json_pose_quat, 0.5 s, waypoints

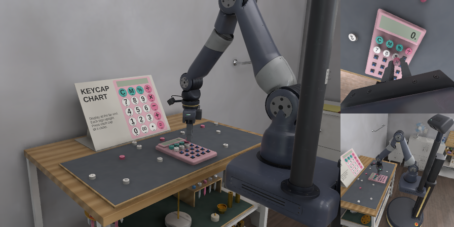R 451 14 73, 0 1 -100, 62 -79 0, 20. Base. Camera -334 840 474, 71 -65 -26, -67 -74 1
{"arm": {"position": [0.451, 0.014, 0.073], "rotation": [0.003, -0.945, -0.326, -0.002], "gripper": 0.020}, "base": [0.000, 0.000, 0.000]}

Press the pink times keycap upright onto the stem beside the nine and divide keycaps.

{"arm": {"position": [0.455, -0.011, 0.071], "rotation": [-0.002, -0.923, -0.386, -0.001], "gripper": 0.000}}
